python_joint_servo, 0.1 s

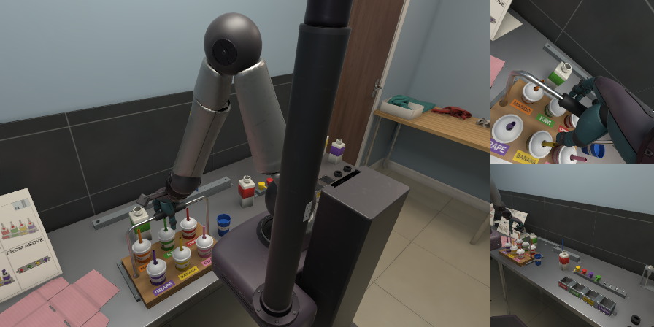R joints -48 24 -14 136 -120 19 153, 391 164 219, 1 -2 -100, 100 0 1, 69, tips 15 5 125, 24 89 126, 6 89 126, -10 40 71, -22 39 59. Torso joints 815. Base. Camera -253 426 828, 64 -57 -52, -64 -77 5
arm.servo_j([-0.833, 0.414, -0.242, 2.372, -2.103, 0.333, 2.677])
arm.gripper.move(0.069)
arm.move_thumb(0.015, 0.005, 0.125)
arm.move_index(0.024, 0.089, 0.126)
arm.move_middle(0.006, 0.089, 0.126)
arm.move_ring(-0.010, 0.040, 0.071)
arm.move_little(-0.022, 0.039, 0.059)
torso.move(0.815)
base.move(0.000, 0.000, 0.000)

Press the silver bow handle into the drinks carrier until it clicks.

arm.servo_j([-0.957, 0.267, -0.400, 2.368, -1.663, 0.244, 2.192])
arm.gripper.move(0.073)
arm.move_thumb(0.015, 0.003, 0.125)
arm.move_index(0.024, 0.090, 0.125)
arm.move_middle(0.006, 0.091, 0.126)
arm.move_ring(-0.011, 0.042, 0.072)
